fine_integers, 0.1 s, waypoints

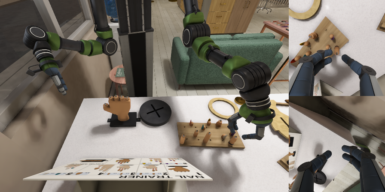R 353 -450 174, 20 7 -98, -92 -33 -21, 25, tips 0 -22 146, 12 21 147, -12 21 147. L 732 222 103, 0 0 -100, 94 34 0, 23, tips 0 21 145, 12 -19 146, -12 -19 146. Camera 920 -194 584, -70 16 -69, 26 97 -3
35325,-44989,17370,-24233,17118,-1803,2547,0,-2186,14574,1152,2071,14651,-1151,2071,14651,73225,22183,10252,-18010,-25689,25,2296,0,2066,14526,1152,-1940,14633,-1151,-1940,14633

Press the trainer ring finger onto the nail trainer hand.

35395,-45089,17280,-24339,16956,-1877,2501,0,-2170,14591,1152,2062,14668,-1152,2062,14668,73229,22198,10250,-18000,-25697,26,2346,0,2092,14534,1152,-1976,14644,-1151,-1976,14644
